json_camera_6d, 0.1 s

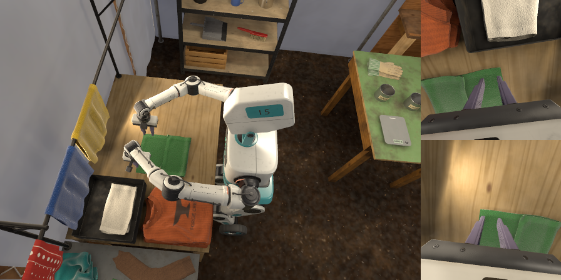R -356 -41 1621, -6 45 89, 99 10 2, 36. L -374 139 1529, -6 39 92, -99 -11 -2, 37. Base. Camera 2304, 6 -45 -89
{"right": {"position": [-0.356, -0.041, 1.621], "rotation": [0.086, -0.889, 0.450, 0.994, 0.105, 0.018], "gripper": 0.036}, "left": {"position": [-0.374, 0.139, 1.529], "rotation": [-0.092, 0.914, -0.395, -0.994, -0.109, -0.019], "gripper": 0.037}, "base": [0.000, 0.000, 0.000]}

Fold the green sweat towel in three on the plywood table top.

{"right": {"position": [-0.373, -0.038, 1.629], "rotation": [0.085, -0.886, 0.455, 0.995, 0.097, 0.003], "gripper": 0.036}, "left": {"position": [-0.391, 0.143, 1.536], "rotation": [-0.092, 0.919, -0.382, -0.995, -0.103, -0.007], "gripper": 0.037}, "base": [0.000, 0.000, 0.000]}
